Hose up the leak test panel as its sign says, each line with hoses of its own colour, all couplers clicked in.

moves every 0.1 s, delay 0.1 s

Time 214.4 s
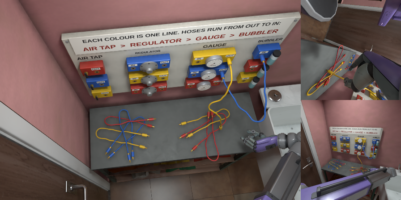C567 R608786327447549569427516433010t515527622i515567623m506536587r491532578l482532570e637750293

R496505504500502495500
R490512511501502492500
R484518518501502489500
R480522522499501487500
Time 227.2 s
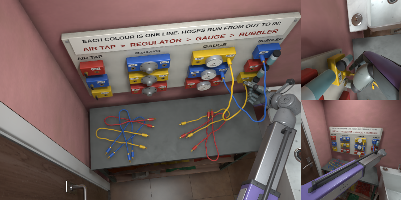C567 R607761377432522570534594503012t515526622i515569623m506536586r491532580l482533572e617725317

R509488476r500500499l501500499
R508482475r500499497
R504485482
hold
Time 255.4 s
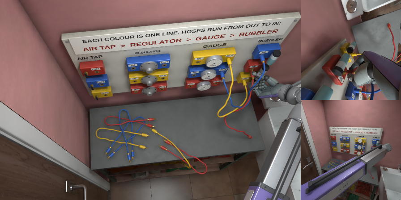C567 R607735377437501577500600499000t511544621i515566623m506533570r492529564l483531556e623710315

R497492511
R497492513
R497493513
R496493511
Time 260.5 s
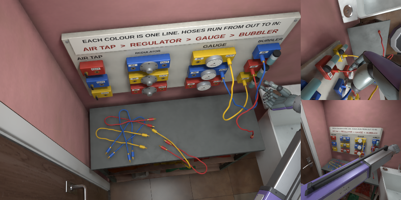C567 R613732362428500570500600500010t515527622i515568623m507536586r492532578l482532571e632708305

Rr500500499
hold
R501500498t500501500i500501500
R506501491502498498500t500503499i500499500r500499499l500500499
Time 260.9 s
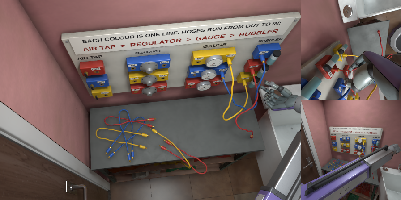C567 R613732362428500569500600500010t515527622i515568623m507536586r492532578l482532571e632707304

R511503483505497495500t501509497i501494499m500499498r500499497l501500498
R513506479507495491500t500499500i500499500m499500501r500499500l500501500
R512509479509494488500t500503500i500498500m499500500r500500499l501500500
R510511481510493486500t501507498i501494499m500499497r500499496l501500498
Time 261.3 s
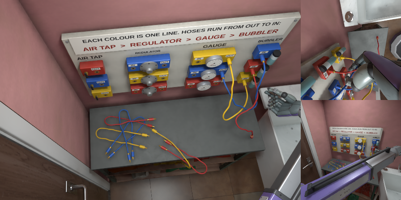C567 R617734355425502566509599507005t515531621i516566622m506536586r492531578l482532570e635709299

R508512482510492485500t500497500i499502500m500500501r499500500l500500501
R505513482510491484500r500500501
R504514482510491484500t499493502i499505501
R502515483510491485500
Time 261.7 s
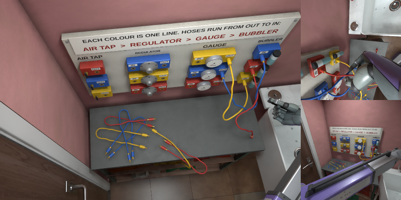C567 R620739348419510557528593523007t515529621i515567623m506536587r491531578l481532570e635712291

R501515484509491485500
R499516484509491484500
R498517483509491484500
R498519483510490485500
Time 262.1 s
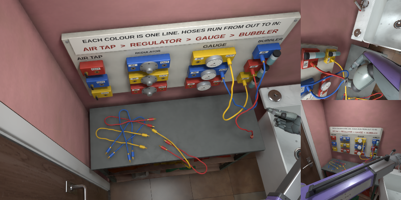C567 R621747341415521549543581539009t515527622i515568623m506536587r492531578l481532570e634717285

R497519484509490485500
R497520485509490485500
R496521485509490484500
R497521485509490485500
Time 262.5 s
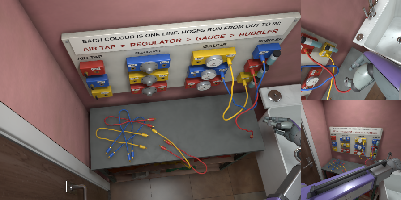C567 R620755334415534540552565556009t515527622i515568623m506536587r492531578l481532570e631723278

R497523485509490485500
R497524487509490485500
R498524488509490484500
R500525488509491484500
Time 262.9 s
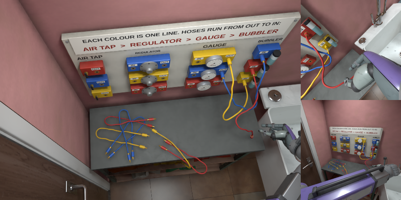C567 R619765328418547533555545570009t515527622i515568623m506536587r492531578l481532570e628730272

R501526489509491484500
R503527491509491484500
R504528493509491484500
R507529495509491484500
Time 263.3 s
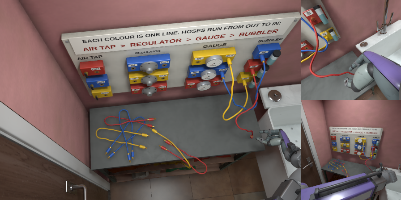C567 R620777324427561530553523582009t515527622i515568623m506536587r492531578l481532570e626739267

R509529496509491483500
R512531499508492483500
R514532501508493483500
R515530504508493484500
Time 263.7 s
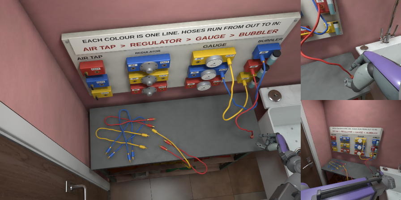C567 R624790323439573530545501589009t515527622i515568623m506536587r492531578l481532570e627749265

R514528505507494486500
R510526506505496488500
R505522506504497491500
R502513504
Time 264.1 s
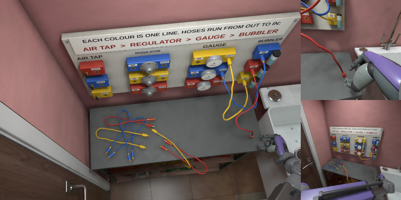C567 R630802325451581533537486592009t515527622i515568623m506536587r492531578l481532570e630759266

hold
hold
hold
R495503506498501497500
R490507512497501495500
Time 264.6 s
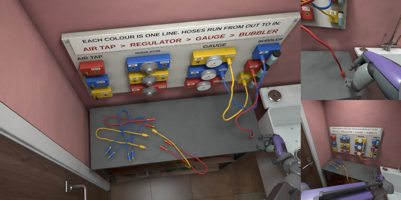C567 R630804326452581533536483592009t515527622i515568623m506536587r492531578l481532570e630763266

R487512514497501494500
R489514511498501496500
R491513508499501498500
R493510505
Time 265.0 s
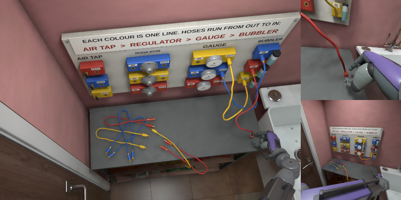C567 R626808331458585531536485592009t515527622i515568623m506536587r492531578l481532570e624764271

R496506502
hold
hold
hold
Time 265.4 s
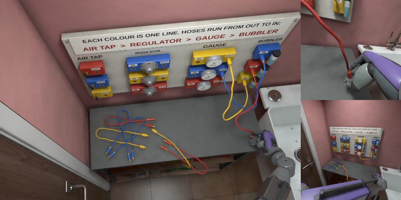C567 R625811332459586530536485592009t515527622i515568623m506536587r492531578l481532570e623767273

Rt500505500i500496500
Rt501506500i501494499
Rt500506500
Rt500505500
Rt500504500i500502501
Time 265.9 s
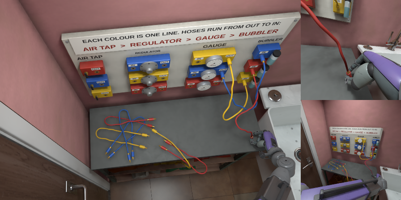C567 R625811332459586530536485592001t515533622i516562622m506536587r492531578l481532570e623766273

Rt500500499i499506501
Rt501509496i501494499m500500498r500500498l501500499
Rt502521491i503480495m500498496r500499496l502499496
Rt503527487i504472490m500498496r500499496
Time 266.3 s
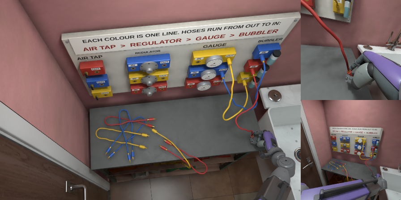C567 R625811332459586530536485592000t515538621i516563622m506536586r492531577l482532570e623766273

Ri504474491m501498496r500499496l502499496
Rt504526488i503473490m501498496r500499496l502500496
Rm501498496r500499496l501500496
Rt507527487i503474490m500499496r500499496l501499496
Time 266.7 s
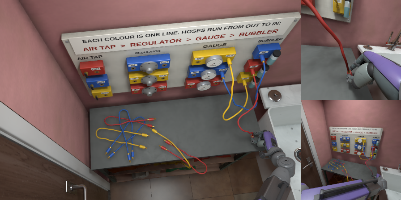C567 R625811332459586530536485592000t513538621i516562622m507534582r492530572l483531564e623766273

Rm500499496r500499496l501499496
Rm500499496r500499496
Rm500499496r500499496l500500498
Rm500499496r500500496
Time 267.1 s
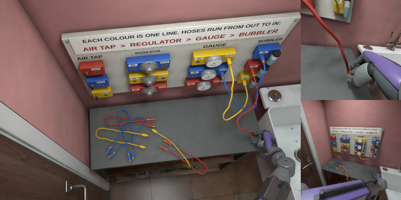C567 R625811332459586530536485592000t515539621i518562622m507533578r492528568l484530559e623766273

R499499500500501500500i502473490m500499496l500501499
R498497501501505501500t506526487m500499496r500500497l500501499
R496493502503509503500m500499496
R493490504505514505500
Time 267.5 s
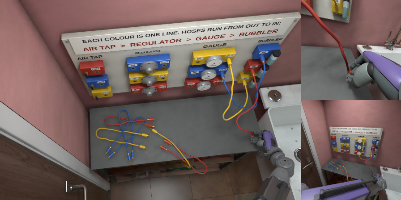C567 R624811333459585533540484590000t515540621i518563623m507532573r492528565l483531557e622766272

R492488505506516506500m500500497r499501498
R491488505506517507500
R490489506506518508500
R487490507506518509500
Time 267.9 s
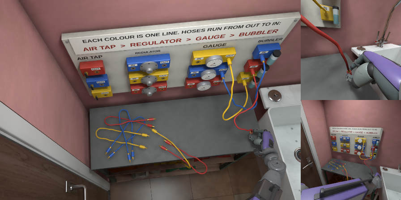C567 R621806335461578548561482578000t515540621i518563623m507532570r492529564l483531557e613766270

R485490507507517509500t507525487l501500500
R483491508507517509500
R481492509507517510500
R479493511507516511500
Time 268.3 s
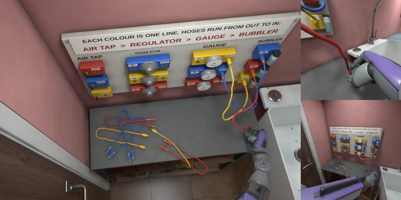C567 R616802339465568564579485559000t516540621i518563623m507532570r492529564l483531556e602766269

R476495511508515511500
R474496512508515511500
R472496511508515512500
R470497512508514513500
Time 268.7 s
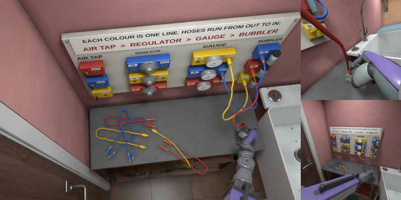C567 R606800345471555578592493539000t517540621i518563623m507532570r492529564l483531556e588767271

R467498511507514513500
R466499510507514513500
R464499508507513513500
R463499506508513513500
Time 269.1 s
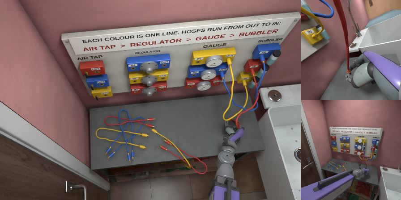C567 R593799349479542588598508519000t517540621i518563623m507532570r492529564l483531556e573769276

R463499505508512514500
R463498503508512514500
R463496502507512514500
R464493502508511515500
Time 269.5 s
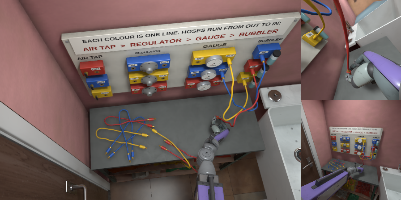C567 R578798352489528595597525504000t517540621i518563623m507532570r492529564l483531556e557770279

R466491502508511515500
R469487502509511515500
R473484502509510515500
R478480504509510515500
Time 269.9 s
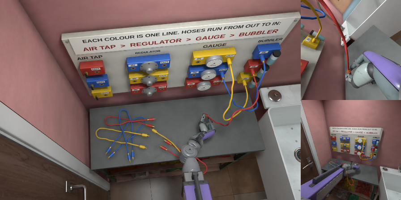C567 R565793353500515599589545493000t517540621i518563623m507532570r492529564l483531556e542767281

R482477505509510515500
R487474505510509515500
R492472505510509515500
R498472506510509515500
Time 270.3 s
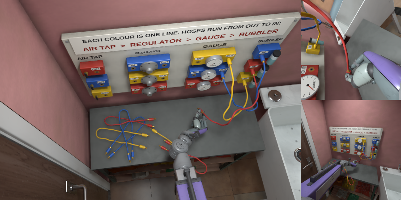C567 R559783355512503599576564489000t517540621i518563623m507532570r492529564l483531556e533760284

R501473507510509515500
R507475507510510515500
R511476508509510515500
R515478509509510515500
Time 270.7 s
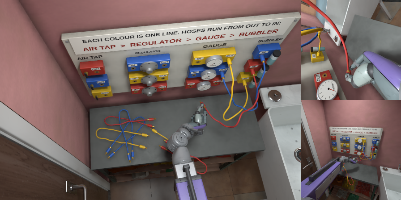C567 R560773358526493596559580489000t517540621i518563623m507532570r492529564l483531556e532752288

R518479510509510515500
R519482511509509515500
R519484513509509515500
R518487515509509515500
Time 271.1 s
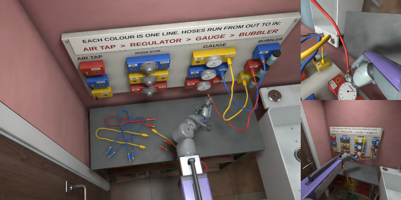C567 R568765362541489591539592494000t517540621i518563623m507532570r492529564l483531556e535744294

R517490516508509515500
R514492514507507513500
R511495511505505510500
R506497506503503506500
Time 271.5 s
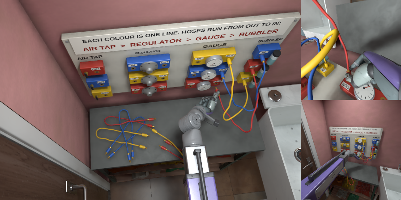C567 R574761368553488584521598500000t517540621i518563623m507532570r492529564l483531556e540738302

R503498502
hold
hold
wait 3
R501501503
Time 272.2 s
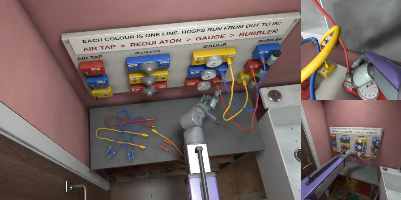C567 R575761369555489583517598502000t517540621i518563623m507532570r492529564l483531556e542737304

R502503507
R501502507
R500500504
R497498501
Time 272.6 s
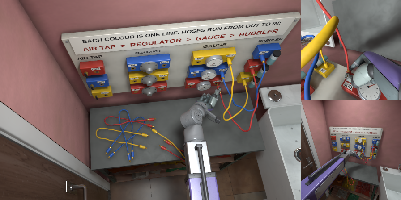C567 R576762371555489583517598502000t517540621i518563623m507532570r492529564l483531556e542738306

R496498500
R496498501
R498498502
hold
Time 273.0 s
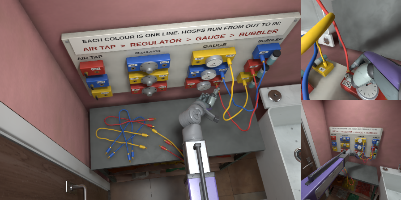C567 R574761372555489583517598502000t518540621i518563623m507532570r492529564l483531556e541738307

R500499500
hold
hold
hold
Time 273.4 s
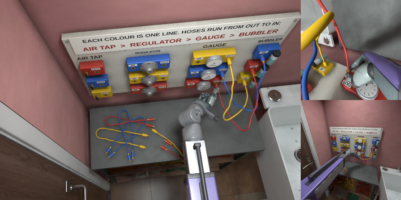C567 R574761372555489583517598502000t518540621i518563623m507532570r492529564l483531556e540738307

R499499502500498500500
R498498503500496500500
R499497505
R499497507
